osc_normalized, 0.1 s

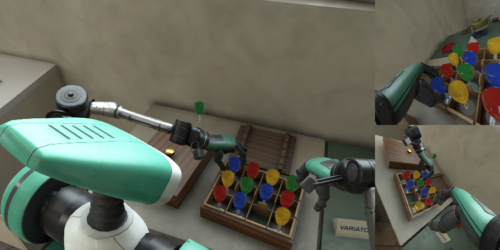R 434 -324 244, 0 0 -100, 73 68 0, 53, tips 15 13 124, 24 80 125, 7 81 125, -10 41 66, -21 39 59. L 553 -77 91, 10 -35 -93, -74 60 -30, 39, tips 14 -18 124, 24 -73 125, 6 -73 125, -10 -43 56, -22 -42 51. Base. Camera -97 -338 880, 62 41 -66, 53 -85 -4

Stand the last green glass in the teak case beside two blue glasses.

[0.000, 0.000, 0.000, 0.000, 0.000, 0.000, -0.10, 0.000, 0.000, 0.000, 0.000, 0.000, 0.000, 0.000, 0.000, 0.000, 0.000, 0.000, 0.000, 0.000, 0.000, 0.000, 0.016, 0.019, 0.072, 0.014, 0.000, 0.014, -0.11, 0.000, 0.000, 0.000, 0.000, 0.000, 0.000, 0.000, 0.000, 0.000, 0.000, -0.005, 0.020, 0.006, 0.013, 0.013, 0.000, 0.000, 0.000]
